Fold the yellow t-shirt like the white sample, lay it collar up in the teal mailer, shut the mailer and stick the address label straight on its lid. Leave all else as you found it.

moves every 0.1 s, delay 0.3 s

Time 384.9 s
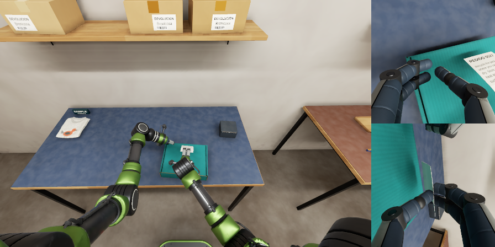C548 R500697368507541591502409540000t500493645i512507646m488506647e547660254 L472703390531586540591486460004t500511646i512490647m488490647e443648289 E500548

R497506498 L507504494488494497500
R498507498 L507504494487494497500
R498506498 L507504494488494496500
R497506497500499499500 L508504495488495496500
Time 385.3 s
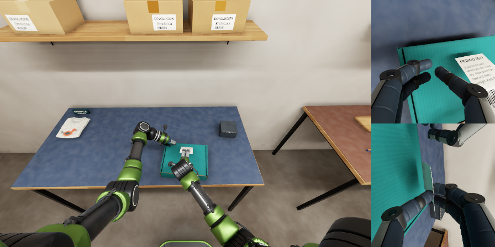C548 R499699368507540591501409540000t500493645i512507646m488506647e547660254 L475705389532590529592477470004t500511646i512490647m488490647e444646292 E500548

R497506497 L508505494488495497500
R498506498 L507504495488495497500
R498506498 L506503495489495497500
R499505498 L505503495491496498500
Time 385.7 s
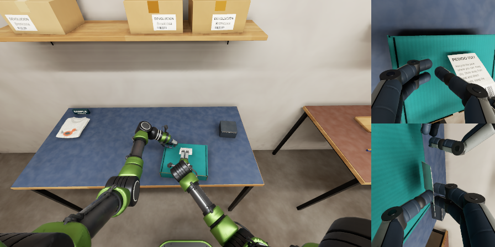C548 R498702367507541591500409541000t500493645i512507646m488506647e546660255 L477707387535592517593468481004t500511646i512490647m488490647e444644295 E500548

R499503498 L504501496494497498500
R500501499 L503501497496498499500
R500500499
hold
